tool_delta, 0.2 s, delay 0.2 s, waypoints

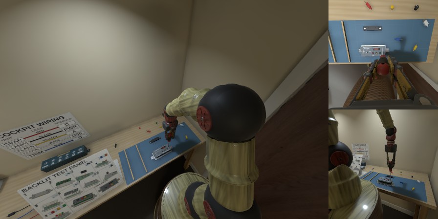R 39 716 434, 0 100 0, 86 0 51, 31. Base. Camera 1779, 0 71 71, 100 0 0

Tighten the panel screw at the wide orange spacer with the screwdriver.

R517510470500502470491 B500499500
